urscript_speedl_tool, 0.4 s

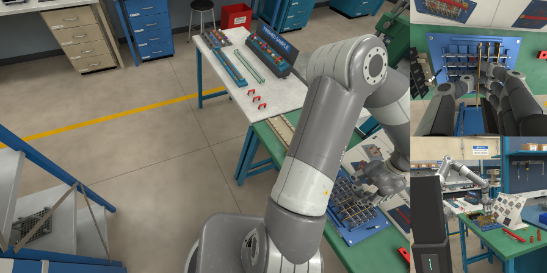R 592 715 247, 3 100 -9, 35 -9 -93, 0, tips 0 -10 175, 30 9 177, 0 9 178, -30 9 177. Base. Camera 815, 0 81 58, 100 0 0

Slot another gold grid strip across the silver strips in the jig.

speedl(in_tool([0.001, -0.003, 0.024, 0.00, 0.00, 0.00]), a=5)
rq_move(255)
set_thumb([0.000, 0.000, 0.000])
set_index([0.000, 0.000, 0.000])
set_middle([0.000, 0.000, 0.000])
set_ring([0.000, 0.000, 0.000])
set_base([0.000, 0.000, 0.000])
